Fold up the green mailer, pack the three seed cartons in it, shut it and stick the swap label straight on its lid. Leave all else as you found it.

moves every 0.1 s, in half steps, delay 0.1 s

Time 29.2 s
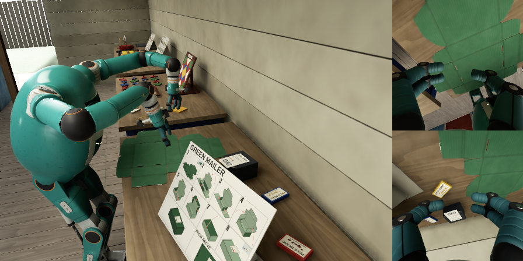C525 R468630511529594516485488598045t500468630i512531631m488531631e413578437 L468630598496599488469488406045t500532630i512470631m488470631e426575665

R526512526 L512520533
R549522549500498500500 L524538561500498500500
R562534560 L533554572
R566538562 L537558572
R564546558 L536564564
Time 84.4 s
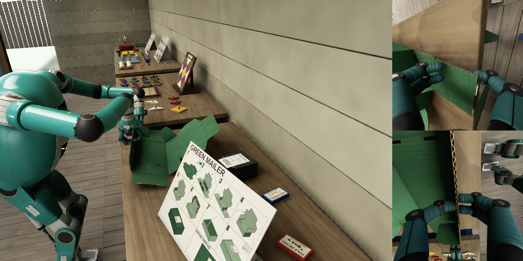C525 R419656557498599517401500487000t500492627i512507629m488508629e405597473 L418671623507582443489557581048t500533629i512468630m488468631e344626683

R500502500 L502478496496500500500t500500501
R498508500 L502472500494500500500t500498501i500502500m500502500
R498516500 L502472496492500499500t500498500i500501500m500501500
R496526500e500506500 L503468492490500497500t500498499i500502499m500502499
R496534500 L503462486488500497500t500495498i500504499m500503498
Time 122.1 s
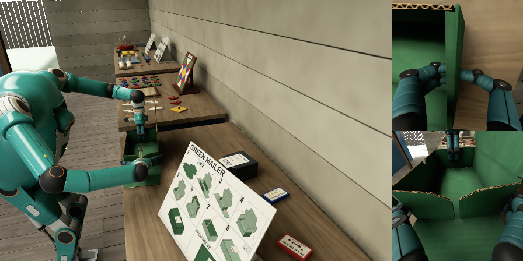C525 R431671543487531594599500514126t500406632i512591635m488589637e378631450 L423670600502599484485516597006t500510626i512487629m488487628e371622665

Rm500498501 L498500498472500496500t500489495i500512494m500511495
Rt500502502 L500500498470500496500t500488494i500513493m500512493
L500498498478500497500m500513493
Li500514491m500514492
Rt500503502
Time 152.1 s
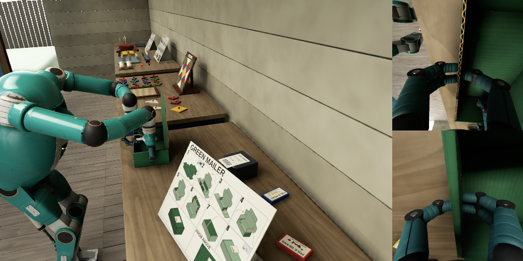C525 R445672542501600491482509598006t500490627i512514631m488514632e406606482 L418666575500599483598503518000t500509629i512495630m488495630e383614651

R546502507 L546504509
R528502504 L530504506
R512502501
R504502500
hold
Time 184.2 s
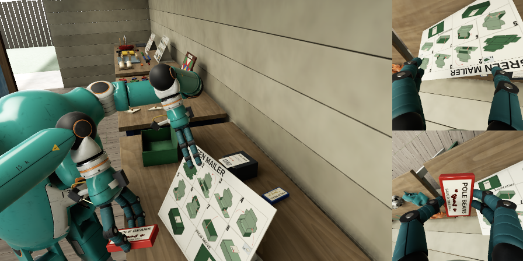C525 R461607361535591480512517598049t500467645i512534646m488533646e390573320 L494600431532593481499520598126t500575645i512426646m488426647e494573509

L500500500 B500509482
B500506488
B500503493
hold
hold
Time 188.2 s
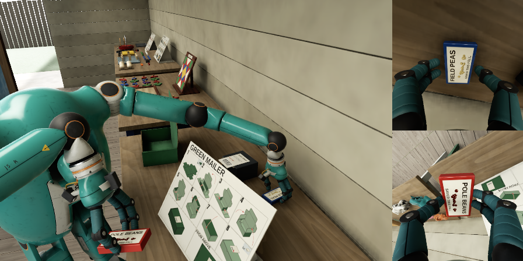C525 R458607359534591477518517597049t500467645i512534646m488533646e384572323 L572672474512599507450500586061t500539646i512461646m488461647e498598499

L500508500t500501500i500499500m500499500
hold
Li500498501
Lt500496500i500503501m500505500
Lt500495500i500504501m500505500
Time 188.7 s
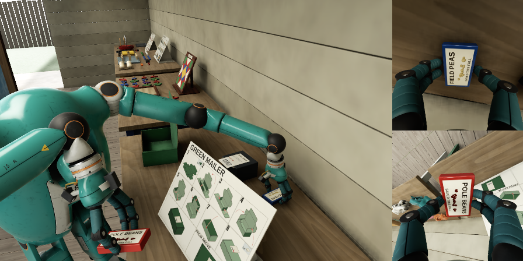C525 R457607359534591478518517597049t500467645i512534646m488533646e384572323 L572673474513599506450501586060t500539646i512463646m488461647e497599498

Lt500495500i500505501m500505500
Lt500495500m500505500
Lt500500499m500501500
L498506504t500501500i500505501
Lt500495499i500503500m500503499
Lt500486498i500508499m500509499
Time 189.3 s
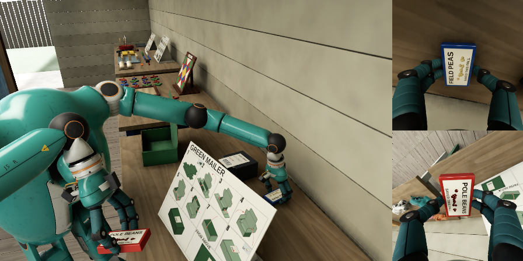C525 R457607359534591478518517597049t500467645i512534646m488533646e384572323 L572673473513599506450501586054t500536645i512464647m488465647e497599498

Lt500480495i500514497m500515497
Lt500480494i500516497m500517496
Li500517497m500518496
Lt500481495
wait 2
L498486504
L498462504
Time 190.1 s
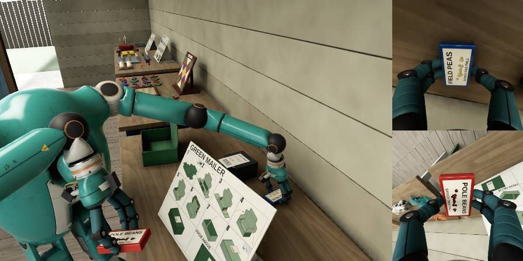C525 R457607359534591478518517597049t500467645i512534646m488533646e384572323 L572673473513599506449501586049t500532645i512465646m488466647e497599498

L498428501e509460533
Ri500485496m500485497 L493408497e510450537
L484402492e505448541
L473400487498502501500
L465400483498504501500
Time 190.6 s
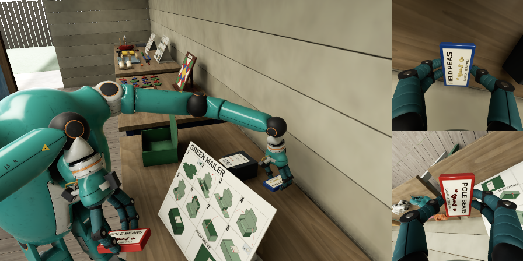C525 R457607359534591478518517597049t500467645i512533646m488533646e385573323 L570654473513599507450500586049t500532645i512465646m488466647e499589507

L459400478499506498500
L454406477499508498500
L452406475499508498500
L450410472499508498500
L447410467499510498500
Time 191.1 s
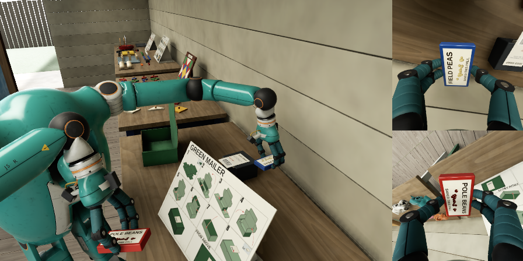C525 R457607359534591477518517597049t500467645i512533646m488533646e384573323 L559627467515599505455502589049t500532645i512465646m488466647e498577517

L441416463498512497500e494460509
L437420461498514497500
L431428459498516497500
L427438454496518495500
L419450450496518495500
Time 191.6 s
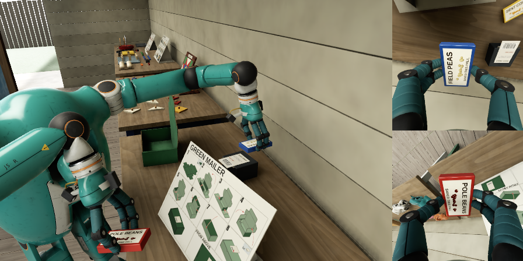C525 R457607359534591477518517597049t500467645i512533646m488533646e384572323 L543605457520598501466506594049t500532645i512465646m488466647e496568520

L415460448496518495500
L411468446496520495500e499476486
L408476445496520495500e498468484
L408486448495522494500e501478482
L406500452495524494500e505494479
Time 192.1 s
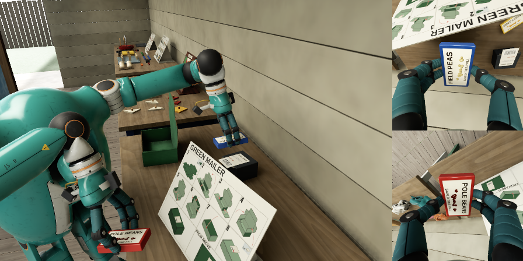C525 R458607359534591477518517597049t500467645i512533646m488533646e384572323 L519594443526596494485511598049t500532645i512465646m488466647e496561517

L407520457494528492500
L411536463494530492500
L423552472497528492500
L439548480495524494500
L466530490498514497500
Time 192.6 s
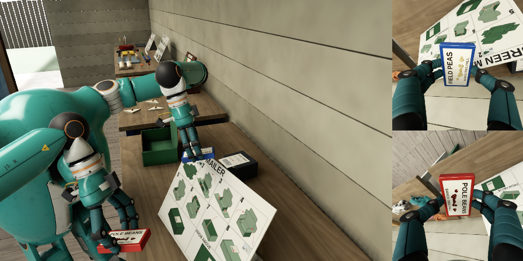C525 R457607359534591477518517597049t500467645i512533646m488533646e384573323 L495600431531594483511515598049t500532645i512465646m488466647e498563511

hold
L499502498
L500500500498500501500
hold
hold
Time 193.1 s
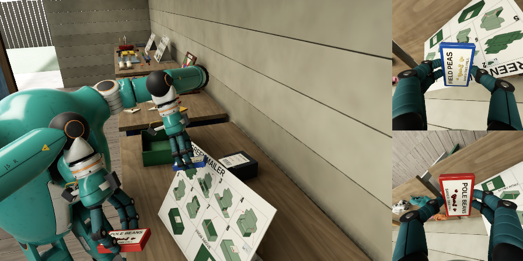C525 R458607359534591477518517597049t500467645i512533646m488533646e384572323 L491604430531593479517516597049t500532645i512465646m488466647e498565510

B499500501
B493498507
L500500500 B481495518
B467491531
B455488542
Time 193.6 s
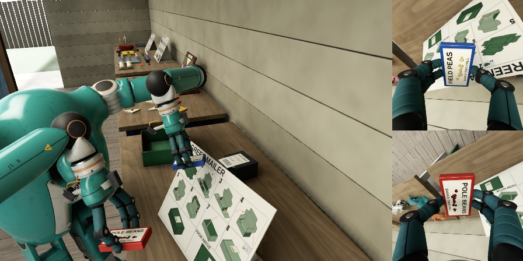C525 R458608362534592479515517597049t500467645i512533646m488533646e384573324 L489605433531593480514516598049t500532645i512465646m488466647e493565515

B447486549
B443484554
B442483555
B444484553
B450486548
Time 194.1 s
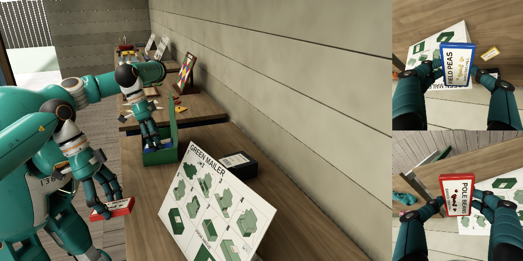C525 R444607386538591485497517598049t500467645i512533646m488533646e380572335 L461604462535593486496516599049t500532645i512465646m488466647e452565542

B460489539
B472492528
B485496515
hold
B501504501
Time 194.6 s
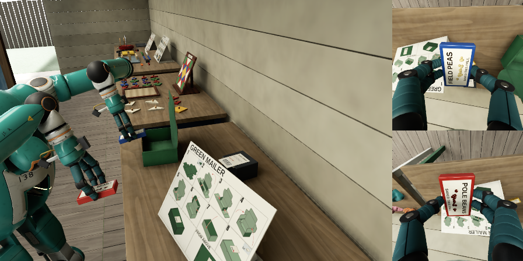C525 R431607401540591490484517597049t500467645i512533646m488533646e375573342 L439604478537593491484516597049t500532645i512465646m488466647e420565557

B501508504
B500511508
B498515511
B498518514
B498521516
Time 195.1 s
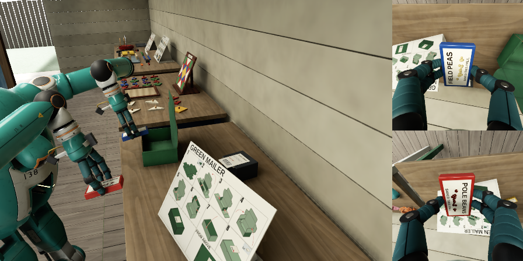C525 R434607406540591491483517597049t500467645i512533646m488533646e379572348 L441604483536593491482516597049t500532645i512465646m488466647e419565563

B498525518
B498528520
B497530522
B497532524
B497534525
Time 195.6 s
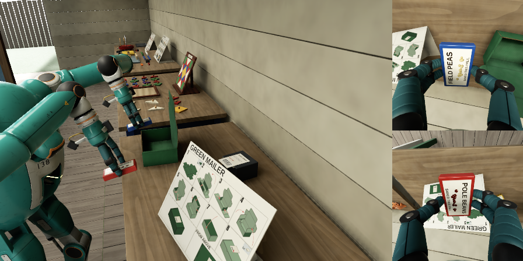C525 R440607429540591494475517595049t500467645i512533646m488533646e389573365 L441604507537593494475516595049t500532645i512465646m488466647e414565583

B497536526
B497537527
B497537528
B497538528
B497538528
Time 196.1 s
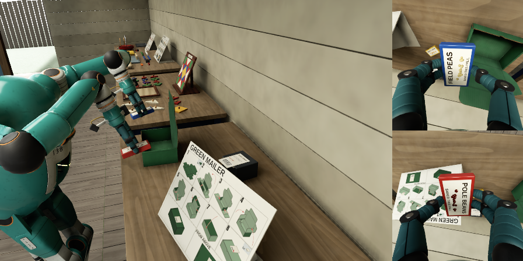C525 R446607460540591498466517592049t500467645i512533646m488533646e401573392 L438604538537593498465516592049t500532645i512465646m488466647e404565611

B497538528
B497538528
B497537527
B497535526
B497533524
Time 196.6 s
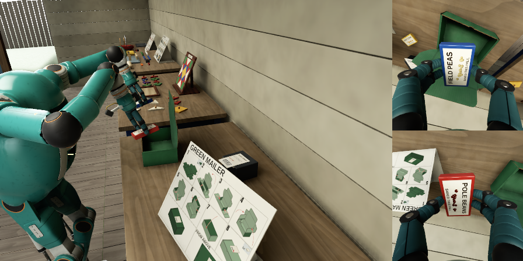C525 R448607493540591502456517588049t500467645i512533646m488533646e411573421 L433604570537593502456516588049t500532645i512465646m488466647e390565639

B498532523
B498529522
B498527520
B498524517
B499521515
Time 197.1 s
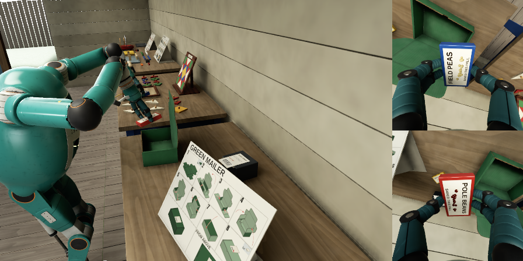C525 R447607521540591505449517584049t500467645i512533646m488533646e417573445 L425604595537593505448516584049t500532645i512465646m488466647e377565660

B499517513
B499514510
B499510507
B500506505
hold
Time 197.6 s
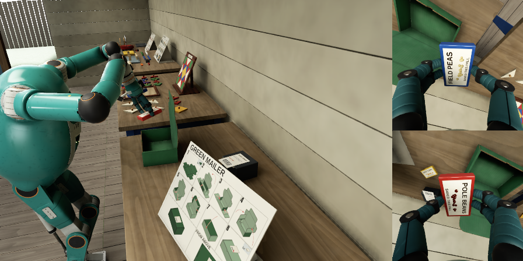C525 R446607535540591507445517582049t500467645i512533646m488533646e419573457 L421604608537593507444516582049t500532645i512465646m488466647e370565671

hold
hold
hold
hold
hold
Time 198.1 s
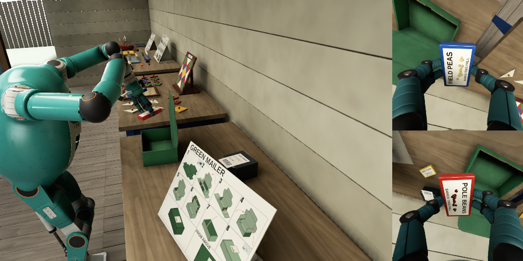C525 R446607535540591508445517582049t500467645i512533646m488533646e419573458 L421604609537593507444516581049t500532645i512465646m488466647e370565672

hold
R498520526503512508500
R498542556506526515500
R497558572505532519500
R497566574505532521500
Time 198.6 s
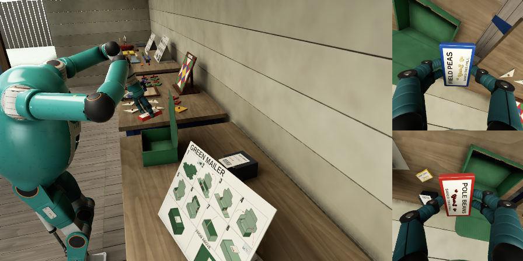C525 R446612541535593506452512587049t500467645i512533646m488533646e422575465 L420604609537593507444516581049t500532645i512465646m488466647e370565672

R498574570507532519500
R499582563508530517500
R501588551504522513500
R500594542504516511500
R504600529503510507500
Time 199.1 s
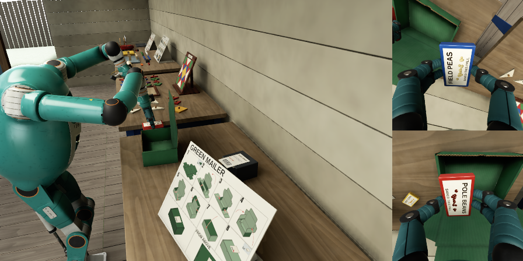C525 R445633559520598503476502597049t500467645i512533646m488533646e425588483 L420604609537593507444516581049t500532645i512465646m488466647e370565672

R508602515502506502500
R515600506
R520594503
R514580500
R504564501
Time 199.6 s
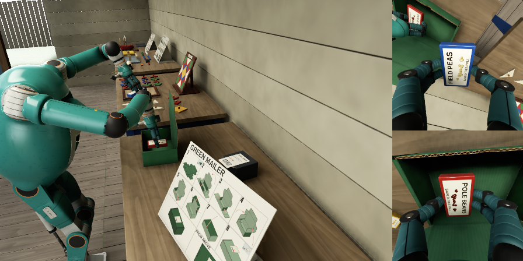C525 R447660563516599503482500598049t500467645i512533646m488533646e422602488 L420604609537593507444516581049t500532645i512465646m488466647e370565672

R500546500
R500534500
R500524500
R500518500
hold
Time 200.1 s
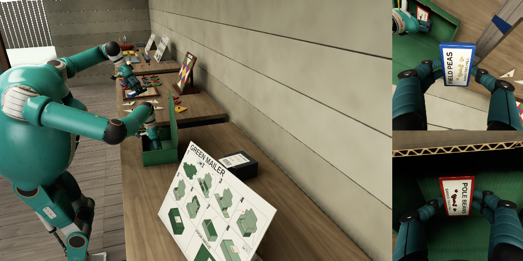C525 R448673563517599503481500598049t500467645i512533646m488533646e420608489 L420604609537593507444516581049t500532645i512465646m488466647e370565672

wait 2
Rt500515496i500489498m500488498
Rt500505499i500496500m500496500
Rt500499500i500501500m500501500
Rt500498500i500502500m500502500
Rt500497500i500503500m500503500
Rt500496500i500504500m500504500
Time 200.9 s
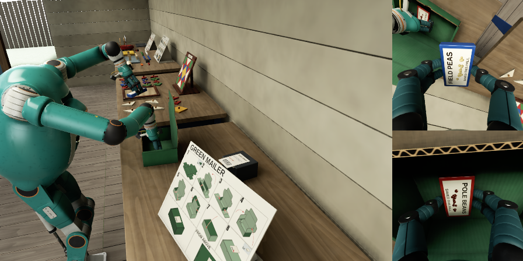C525 R448673563517598503481500598053t500465645i512535646m488535647e420609489 L420604609537593507444516581049t500532645i512465646m488466647e370565672

Rt500495500i500506500
R500502500i500506501
Ri500506501
Rm500501500
Ri500505501
Rt500500501i500505501
hold
Ri500505500
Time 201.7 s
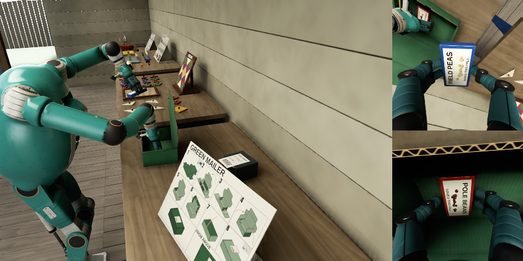C525 R448673563517599503481500598063t500459646i512540647m488539647e420609488 L420604609537593507444516581049t500532645i512465646m488466647e370565672

Ri500505501
R500498500t500499500i500506501m500501500
R500472500
R500442502t500498500i500505500m500502500e512464498
R500412502i500498499m500502500
R499400496t500497500i500498499m500503500 L503502496500502502500
R496406469500506500500m500503500 L516520474503512508500
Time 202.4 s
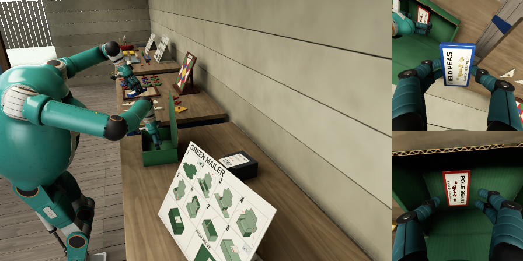C525 R448662563517598503481500598068t500458646i512545647m488541647e422602488 L420604609537593507444516581049t500532645i512465646m488466647e369565672

R495424441500514500500t500497500i500501500m500503500 L530538448504524513500
R496448415500522502500 L542554431506530517500
R498468401500528502500t500498500m500502500 L545564428505532519500
R504486393500530502500 L544574432505532519500
R512496393498532500500 L541580439504528517500
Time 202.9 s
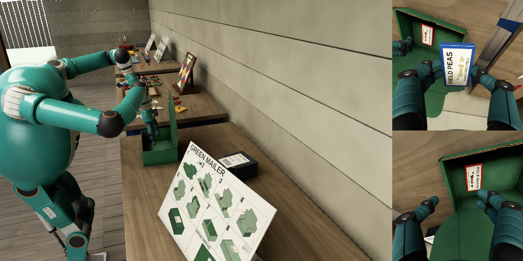C525 R447644546517598501497499600072t500455646i512544647m488544647e422594472 L429615595526597504461507592049t500532645i512465646m488466647e383572660

R527502397498536500500 L540586449504524513500
R543504401500538500500 L538592461502520510500
R556508407500536502500 L536600475501512506500
R567510415500536502500 L532602489500506502500
R578516427500534500500 L527604498e503548482
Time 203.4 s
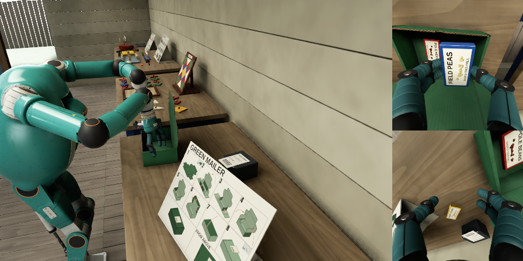C525 R455644520517598496526500597073t500454646i512544647m488545647e415592453 L438637583514599503480500598049t500532645i512465646m488466647e393585645

R588520440500530498500 L522602503e498546486
R594528453500526498500 L512590504e496544489
R596536464498522498500 L504574503
R595544476498516498500 L500552500
R593542485500512498500 L500538500
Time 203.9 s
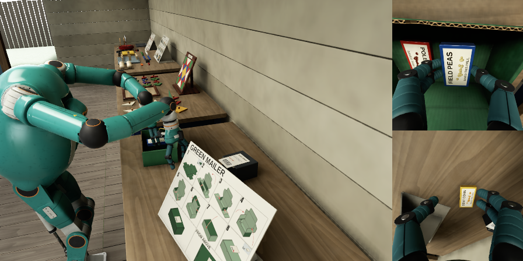C525 R480651502514599491554500584073t500454646i512544647m488545647e417594456 L444666583513599503481500598049t500532645i512465646m488466647e393597641

R578536493500508498500 L500526500
R559528499498504498500 L500518502
R534516503 L500510500
hold
hold
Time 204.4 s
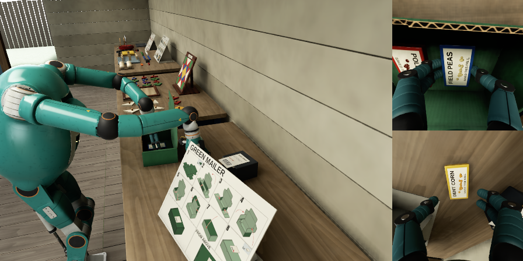C525 R498660500513599490560501580073t500454646i512544647m488545647e422595474 L444672583514599502481500598049t500532645i512466646m488466646e392601640

hold
R495532503500498500500i500499500m500499500 Lt500485497i500512498m500513498
R493562505500496500500i500499500 Lt500495499i500504499m500504499
R493568503500496500500t500505500i500496500m500496500 Lt500501500i500499500m500499500
R500548502t500503500i500497500 Lt500502500i500497500m500498500
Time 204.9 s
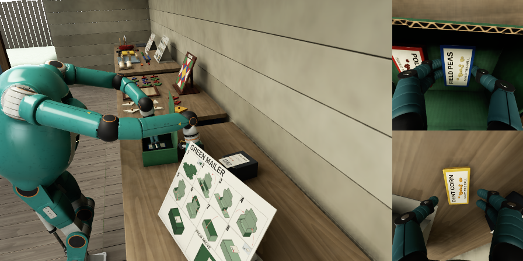C525 R497667501513599490559501581073t500454646i512544647m488544647e422599475 L444672583514599502481501598050t500533646i512466646m488466646e392601640

R500532500t500504500i500496500m500496500 Lt500502500i500496501m500497500
R502518502t500503500i500497500m500497500 Lt500503500i500495501m500495500
Rt500511498i500491499m500492499 Lt500506500i500493501m500496500
R500502500t500503500i500497500m500497500 Lt500505500i500491501
Rt500509499i500492500m500492500 Lt500503500i500490502
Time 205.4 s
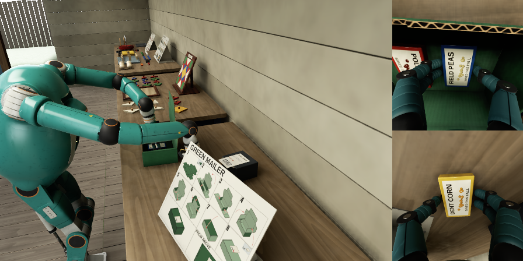C525 R497675501514599490558500582060t500461645i512538646m488538646e421603478 L444672583514599502481500598058t500538646i512465645m488462646e392601640

Rt500514498i500488499m500488499 Li500489502
Rt500519495i500484497m500484497 Li500489502
Rt500518495i500485497
Rt500520495i500483497m500483497 Li500489501
hold
Li500489501
hold
Li500490501
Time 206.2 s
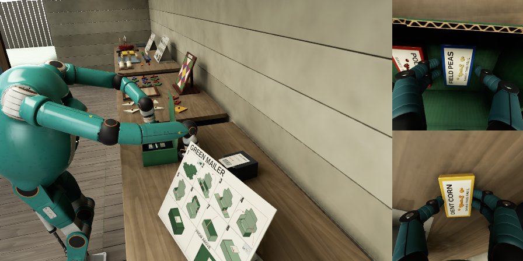C525 R496675501514599490558500581049t500467645i512533646m488533647e421603477 L444672583514599502481501598064t500541646i512459647m488461646e392601641

R500498498 L498502500i500489501m500499500
R500480498e504484488 L498480500
R500458500 L500450498t500502500i500490500m500498500
R492430503500498500500 L502418498i500501499
R475418506500496500500 L500406502502502500500t500499500i500501499m500500501
R448422511500490500500 L497400506502508502500t500499500i500510499m500501500
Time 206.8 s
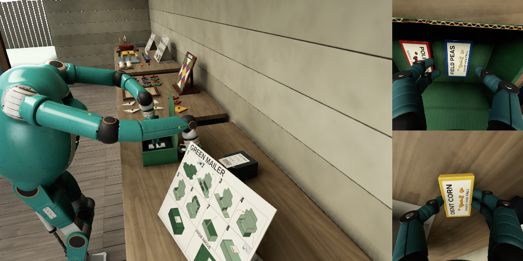C525 R496666501514598490558500582049t500467645i512533647m488533647e422598473 L444662583514599502481500598071t500542646i512449647m488459646e393596642

R423436515500486502500 L494402511501518504500t500496500i500501500m500503500
R409448517500484502500 L490410525501534504500t500490499i500505500m500509499
R404456522500480502500 L486420538501552506500t500495500i500506500m500505500e484446538
R400464532500476502500e479482452 L485432544503560508500t500499500i500502500m500501500
R405470541500474502500 L487442545503562507500t500494499i500507500m500505500
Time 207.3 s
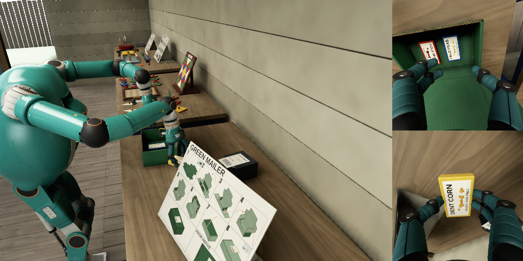C525 R476649505516598492546500589049t500467645i512533647m488533647e416593454 L442636588512599500507499600057t500535645i512457647m488465646e392582649

R413478556502468502500 L489450545501562506500t500498500i500505500m500503500
R424486574502462502500 L491456547503562508500t500496500i500509500m500505500
R437490588500460502500 L499456548503562508500i500502500m500501500
R448492595500462502500 L511458548503562507500t500492499i500504499m500505499
R459496599500466502500 L533460549503564507500t500498500i500505500m500503500
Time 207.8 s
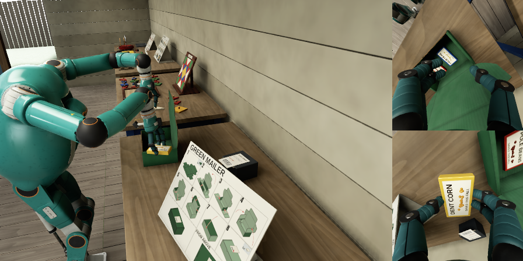C525 R454643522518598497516500599049t500467645i512533647m488533647e416591454 L439622601506600498561498579047t500531645i512465647m488469646e386574657

R469498603500468502500 L554464548503564507500t500498500m500504500
R478502606500472502500 L568470544503560507500t500500501i500504501
R486508605500478500500 L574478543503556507500t500498500i500505500m500503500
R489518603502482500500 L567484536501548504500i500505500
R492528594502484500500 L551492526502536502500t500496499i500503499m500502500
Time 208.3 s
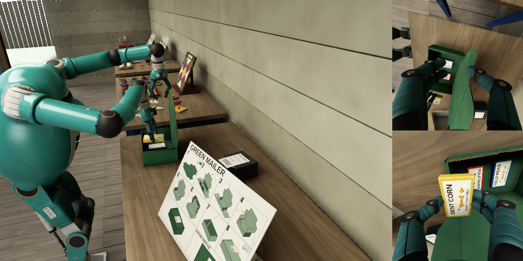C525 R446643550517599501489501599049t500467645i512533647m488533647e423594476 L454613614499600499594501534038t500527645i512471647m488474646e390569651

R507558562 L528496514502520500500t500491498i500506498m500506499
R521584525e495532523 Lt500499500i500502500m500501500
R518586503 Lt500503501i500500501m500499501
R508570497 Lm500497501
R502552498
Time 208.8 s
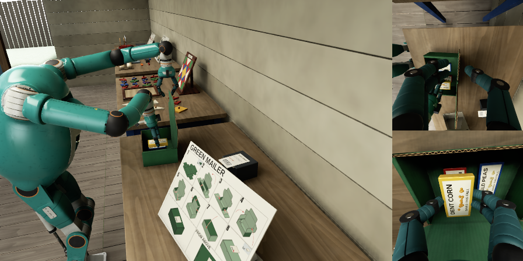C525 R448659564517599503481500598049t500467645i512533647m488533647e423601489 L460612617498600499598502517030t500523645i512475646m488477646e394568645

R500538498
R500528498
R500520500
R500510500
hold
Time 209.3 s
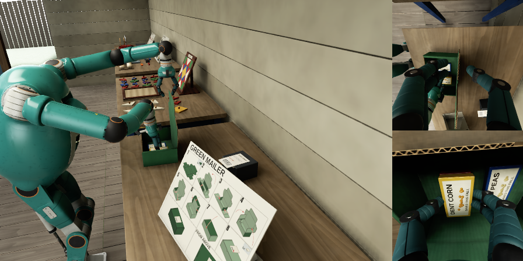C525 R448669564517599503482500598049t500467645i512533647m488533647e421606489 L460612617498600500598502517034t500526645i512475647m488475647e394568645

hold
Rt500510498i500492498m500492498
Rt500499500i500499500m500499500
Rt500499500i500501500m500501500
Rt500498500i500503500m500503500
Rt500497500i500504500m500504500
